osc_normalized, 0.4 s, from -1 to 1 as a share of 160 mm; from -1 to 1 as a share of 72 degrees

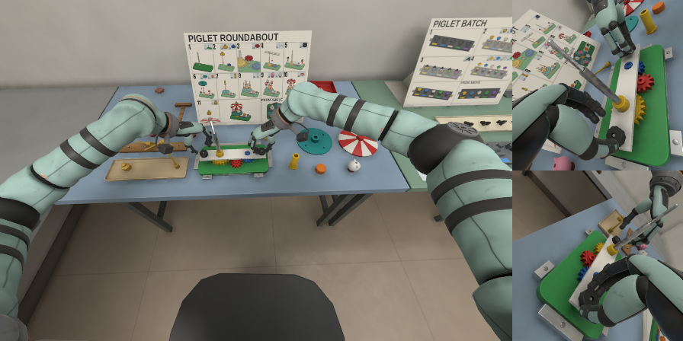R 551 -9 55, 0 0 -100, -4 100 0, 20, tips 13 23 104, 20 55 105, 5 55 105. L 538 179 81, -2 -6 -100, -73 68 -3, 33, tips 12 -17 105, 20 -62 105, 5 -62 105. Base. Head 1 46. Camera 170 2 518, 54 1 -84, 2 -100 0

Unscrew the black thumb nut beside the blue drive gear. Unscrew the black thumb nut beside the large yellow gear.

[0.000, 0.000, 0.000, 0.000, 0.000, 0.000, 0.88, 0.000, -0.017, 0.006, 0.001, 0.010, 0.002, 0.001, 0.010, 0.002, 0.003, 0.005, -0.008, 0.036, -0.015, -0.217, 0.18, 0.000, 0.000, 0.000, 0.000, 0.000, 0.000, 0.000, 0.000, 0.000, 0.000, 0.000, 0.000, 0.000, 0.000]
